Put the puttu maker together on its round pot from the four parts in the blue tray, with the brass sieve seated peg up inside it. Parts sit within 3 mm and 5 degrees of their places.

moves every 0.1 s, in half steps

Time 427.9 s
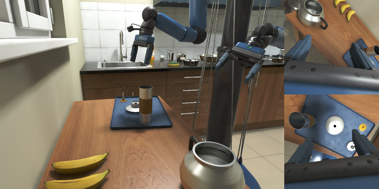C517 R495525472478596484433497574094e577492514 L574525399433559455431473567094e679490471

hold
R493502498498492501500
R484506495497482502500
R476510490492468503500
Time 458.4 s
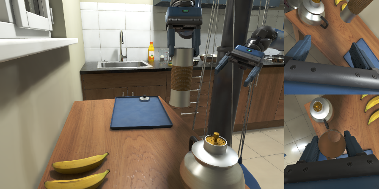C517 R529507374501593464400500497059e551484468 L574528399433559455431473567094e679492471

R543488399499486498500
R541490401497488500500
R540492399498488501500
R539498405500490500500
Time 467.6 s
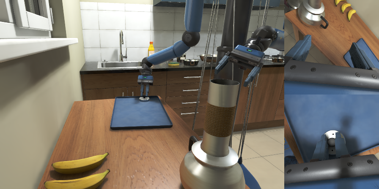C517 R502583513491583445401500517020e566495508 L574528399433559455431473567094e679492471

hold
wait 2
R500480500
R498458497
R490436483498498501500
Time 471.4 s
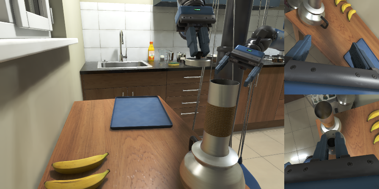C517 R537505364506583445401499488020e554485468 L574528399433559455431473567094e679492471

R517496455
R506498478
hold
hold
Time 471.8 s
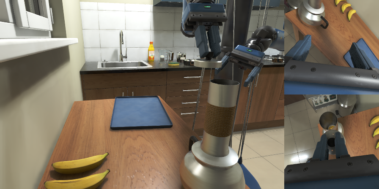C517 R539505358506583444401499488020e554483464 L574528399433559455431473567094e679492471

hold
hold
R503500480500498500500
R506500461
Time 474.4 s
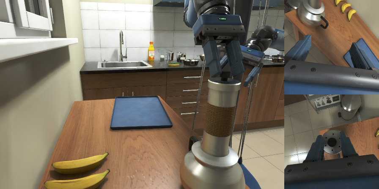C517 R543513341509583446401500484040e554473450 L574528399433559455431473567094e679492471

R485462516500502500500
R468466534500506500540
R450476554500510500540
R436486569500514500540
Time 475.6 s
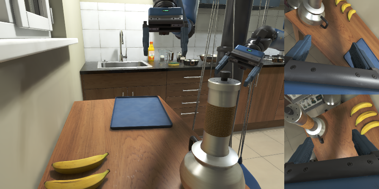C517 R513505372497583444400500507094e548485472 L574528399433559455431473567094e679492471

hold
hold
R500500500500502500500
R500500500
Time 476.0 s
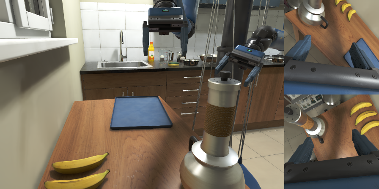C517 R513505372496583444400500507094e548486472 L574528399433559455431473567094e679492471

hold
hold
hold
hold
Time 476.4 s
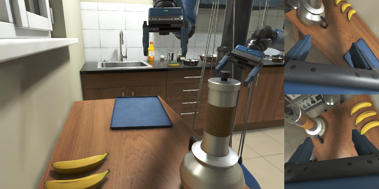C517 R513506372496583444400500507094e548486472 L574528399433559455431473567094e679492471

hold
hold
hold
hold
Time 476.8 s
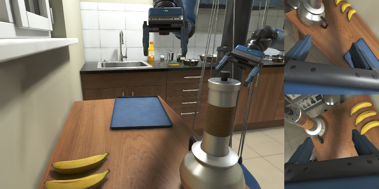C517 R513506372496583444400500507094e548486472 L574528399433559455431473567094e679492471

done
